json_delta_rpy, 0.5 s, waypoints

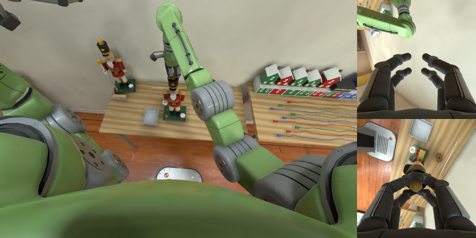R 571 72 421, -2 -1 -100, 93 37 -2, 0, tips 19 -5 145, 18 1 145, -18 3 144, -18 -3 145. L 434 238 821, 73 -61 -30, 67 72 19, 22, tips 18 19 146, 18 -19 147, -18 -18 146, -18 19 147. Base. Camera 95 8 929, 43 3 -90, 8 -100 0

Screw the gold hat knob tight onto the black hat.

{"right": {"position": {"x": 0.2, "y": -0.3, "z": 0.2}, "rotation": {"roll": -0.1, "pitch": -0.1, "yaw": -12.3}, "thumb": {"thumb_x": -1.0, "thumb_y": 12.0, "thumb_z": -6.0}, "index": {"index_x": 0.0, "index_y": -17.0, "index_z": -9.0}, "middle": {"middle_x": 0.0, "middle_y": -16.0, "middle_z": -8.0}, "ring": {"ring_x": 0.0, "ring_y": 16.5, "ring_z": -9.0}}, "left": {"position": {"x": 0.0, "y": 0.1, "z": -0.1}, "grip": 0.18, "thumb": {"thumb_x": 0.0, "thumb_y": 0.7, "thumb_z": 0.1}, "index": {"index_x": 0.0, "index_y": -0.7, "index_z": -0.2}, "middle": {"middle_x": 0.0, "middle_y": -0.3, "middle_z": 0.1}, "ring": {"ring_x": 0.0, "ring_y": 0.0, "ring_z": -0.6}}, "base": {"forward": -0.1, "left": 0.0, "turn_left": 0.0}}
